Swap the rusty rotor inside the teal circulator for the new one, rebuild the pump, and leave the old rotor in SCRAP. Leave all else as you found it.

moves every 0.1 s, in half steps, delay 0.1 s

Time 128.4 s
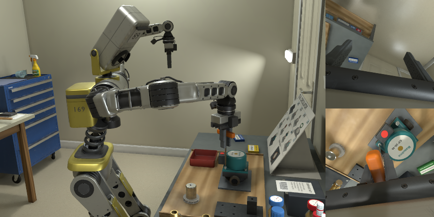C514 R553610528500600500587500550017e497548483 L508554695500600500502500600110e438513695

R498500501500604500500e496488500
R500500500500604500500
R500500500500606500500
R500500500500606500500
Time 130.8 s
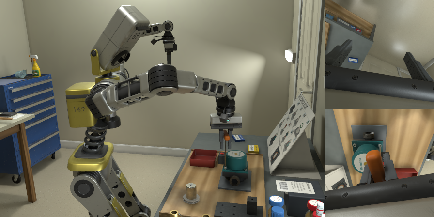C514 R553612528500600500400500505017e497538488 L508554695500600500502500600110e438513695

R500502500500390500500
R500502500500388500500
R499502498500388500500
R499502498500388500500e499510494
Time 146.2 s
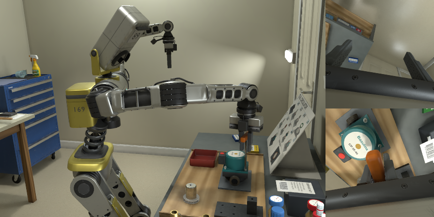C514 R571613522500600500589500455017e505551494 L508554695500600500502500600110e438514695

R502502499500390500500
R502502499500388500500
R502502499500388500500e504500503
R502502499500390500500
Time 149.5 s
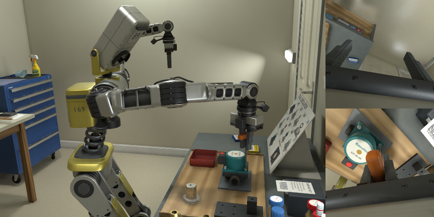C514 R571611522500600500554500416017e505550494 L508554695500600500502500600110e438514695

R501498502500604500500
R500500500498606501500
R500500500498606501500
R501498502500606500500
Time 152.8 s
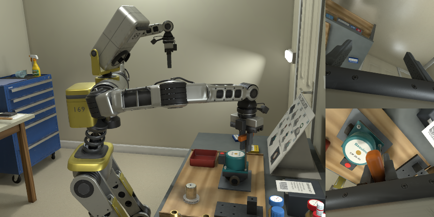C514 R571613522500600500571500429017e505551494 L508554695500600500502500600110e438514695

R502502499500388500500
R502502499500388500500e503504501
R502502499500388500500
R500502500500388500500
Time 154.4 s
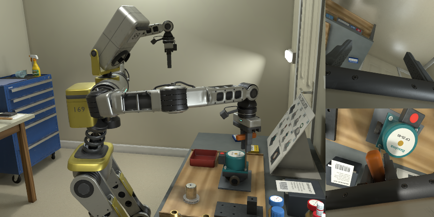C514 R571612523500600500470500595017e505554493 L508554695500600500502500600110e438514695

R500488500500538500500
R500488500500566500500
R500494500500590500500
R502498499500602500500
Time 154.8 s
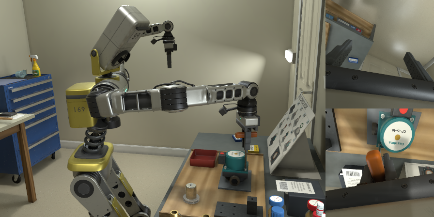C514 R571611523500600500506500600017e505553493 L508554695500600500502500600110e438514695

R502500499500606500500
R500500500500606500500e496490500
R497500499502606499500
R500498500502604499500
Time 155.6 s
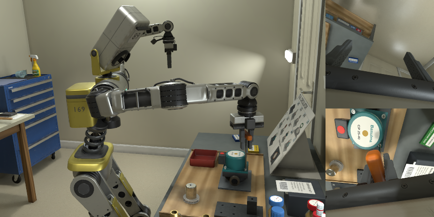C514 R571611522500600500600500497017e505551493 L508554695500600500502500600110e438514695

R498500501500604500500e502490504
R500498500500604500500
R500498500500606500500
R498500501500606500500
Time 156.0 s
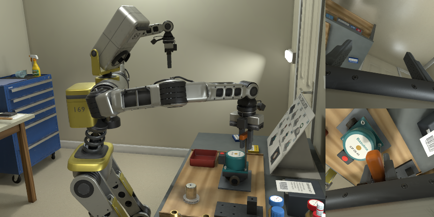C514 R571611522500600500570500428017e505550494 L508554695500600500502500600110e438514695

R499500503500606500500
R501500502500606500500e501488506
R501500502500606500500
R500498500500604500500
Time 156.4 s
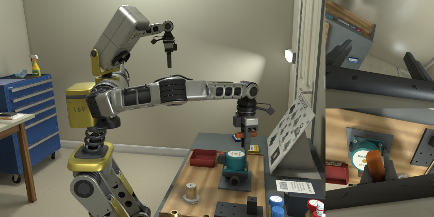C514 R571611523500600500499500400017e505548494 L508554695500600500502500600110e438514695

R500500500500604500500
R500500500500606500500
R500500500500606500500
R501498502500604500500
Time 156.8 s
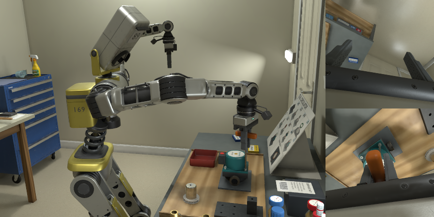C514 R571611523500600500429500429017e505547495 L508554695500600500502500600110e438514695

R501500502500604500500
R502500499500606500500e503486510
R502500499500602500500
R500506500500578500500
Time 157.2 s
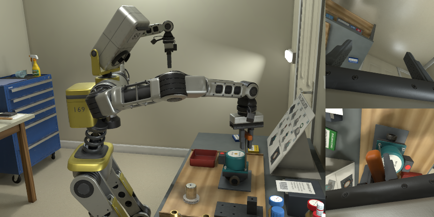C514 R571611523500600500401500489017e505545496 L508554695500600500502500600110e438514695

R500514500500552500500
R500512500500526500500
hold
hold
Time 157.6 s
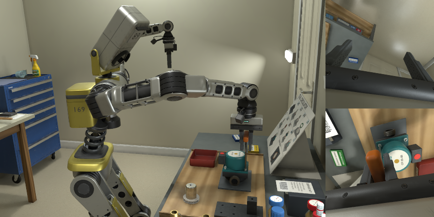C514 R571612523500600500405500531017e505544497 L508554695500600500502500600110e438514695

R500502500500454500500
R500502500501408502500
R500502500500390500500
R498502501500390500500
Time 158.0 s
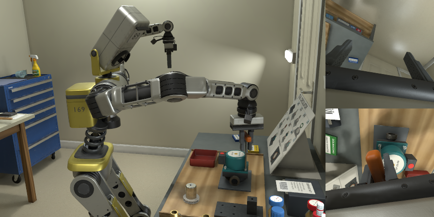C514 R571612523500600500400500499017e505545497 L508554695500600500502500600110e438514695

R500502500500388500500
R499502498500388500500
R499502498500388500500
R499502498500388500500e500506496
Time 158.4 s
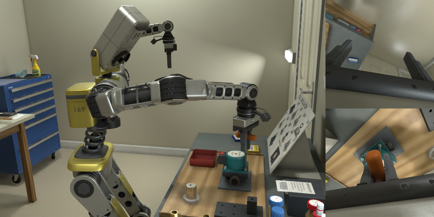C514 R571612523500600500440500420017e505548495 L508554695500600500502500600110e438514695

R499502498501388502500
R500502500500390500500
R500502500500390500500
R499502498500388500500
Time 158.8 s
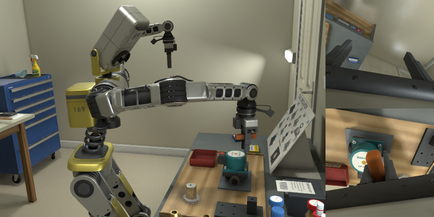C514 R571612523500600499517499401017e505549494 L508554695500600500502500600110e438514695

R501502497501388502500
R502502499501388502500e498500501
R502502499500388500500
R500502500500388500500
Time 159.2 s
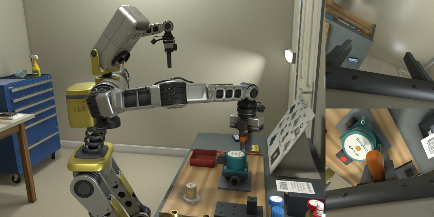C514 R571612522500600500584500446017e505551494 L508554695500600500502500600110e438514695

R502502499500388500500
R502502499500388500500
R502502499500390500500
R502502499500390500500
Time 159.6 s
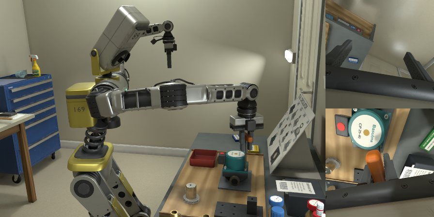C514 R571612522500600500597500524017e505552494 L508554695500600500502500600110e438514695

R502502499500388500500
R501502502500388500500
R501502502500388500500
R501502502500388500500
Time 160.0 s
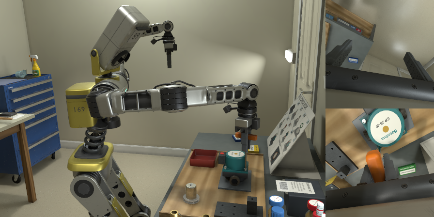C514 R571612522500600500557500582017e505554493 L508554695500600500502500600110e438514695

R501502502501388502500e502500504
R501502502501396502500
R500502500500434500500
R500502500
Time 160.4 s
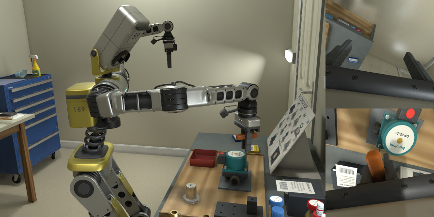C514 R571612523500600500475500597017e505554494 L508554695500600500502500600110e438514695

R500502500500496500500
hold
hold
R500494500500516500500
R500488500500538500500
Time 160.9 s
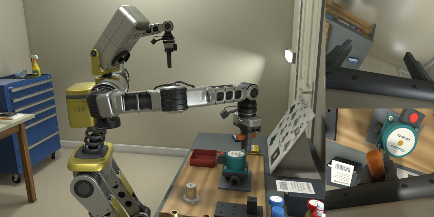C514 R571612523500600500470500595017e505554493 L508554695500600500502500600110e438514695

R500488500500568500500
R500494500500590500500
R500498500500602500500
R499500498500606500500
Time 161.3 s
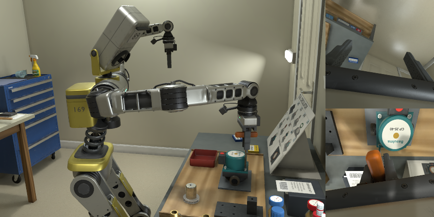C514 R571611523500600500515500599017e505553494 L508554695500600500502500600110e438514695

R499500498500606500500e498490501
R499498498500604500500
R500498500499604498500
R500500500499606498500
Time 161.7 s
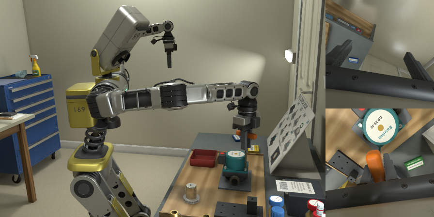C514 R571610522500600500580500560017e505552494 L508554695500600500502500600110e438514695

R500500500500606500500
R500500500502606499500
R498500501500606500500
R498498501500604500500e498488501
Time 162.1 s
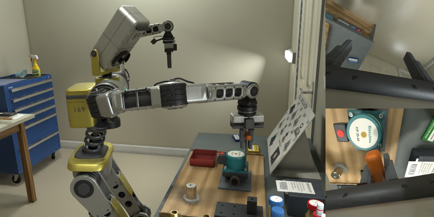C514 R571611522500600500599500487017e505551494 L508554695500600500502500600110e438514695

R499498503500604500500
R500500500500606500500
R500502500500606500500
R500500500500606500500
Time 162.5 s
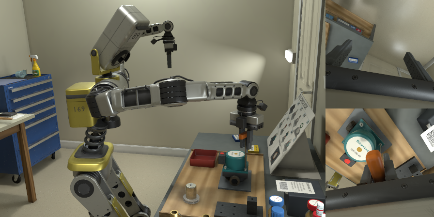C514 R571610523500600500562500422017e505549494 L508554695500600500502500600110e438513695

R499498503500606500500
R501498502500604500500
R500500500500604500500e501486506
R500502500500606500500
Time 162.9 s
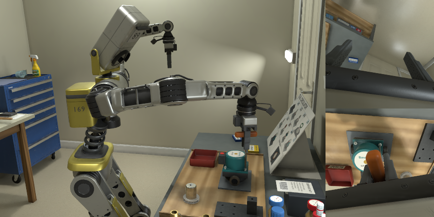C514 R571610523500600500490500401017e505548494 L508554695500600500502500600110e438513695

R500500500500606500500
R501500502500606500500
R501500502498606501500
R500500500498604501500
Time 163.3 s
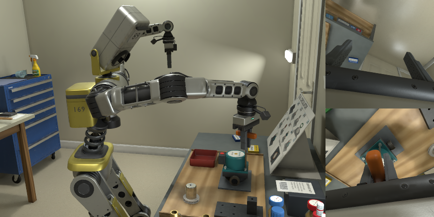C514 R571611523500600500423500436017e505546495 L508554695500600500502500600110e438514695

R500498500500604500500
R502500499500602500500
R502508499500578500500
R500514500500552500500
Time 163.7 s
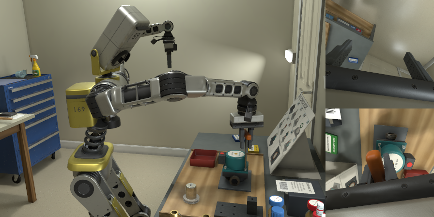C514 R571611523500600500400500507017e505545497 L508554695500600500502500600110e438513695

R500510500500526500500
R500504500
hold
hold
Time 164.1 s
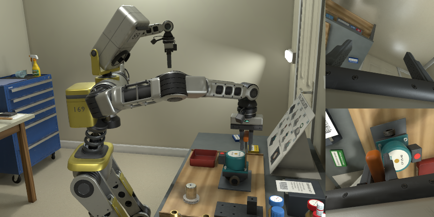C514 R571612523500600500405500531017e505545497 L508554695500600500502500600110e438513695

R500502500500454500500
R500502500500408500500e499502498
R500502500500390500500
R500502500500388500500
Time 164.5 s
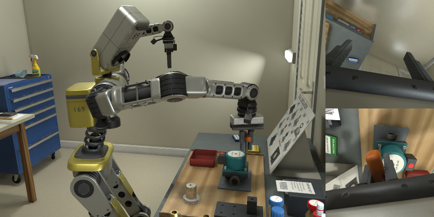C514 R571612523500600500401500489017e505545497 L508554695500600500502500600110e438514695

R500502500500388500500
R499502498502388499500
R499502498502388499500
R499502498500388500500
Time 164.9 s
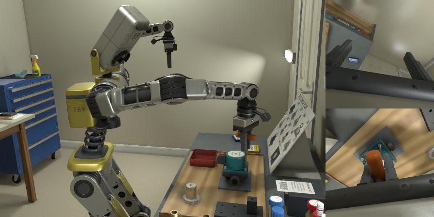C514 R571612523500600500440500420017e505547495 L508554695500600500502500600110e438514695

R500502500500388500500
R500502500500388500500
R500502500500388500500e499502498
R500502500500388500500
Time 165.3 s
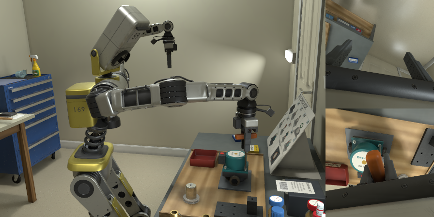C514 R571612523500600500518500402017e505550494 L508554695500600500502500600110e438514695

R500502500500388500500
R502502499500390500500
R502502499501390502500
R502502499500388500500
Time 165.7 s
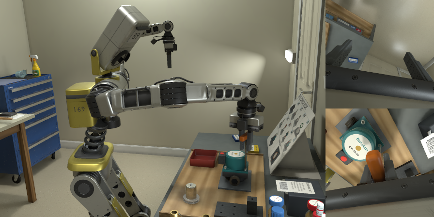C514 R571612522500600499584500445017e505550494 L508554695500600500502500600110e438513695

R502502499502388499500
R502502499502388499500
R502502499500388500500
R503502501500388500500e502498504
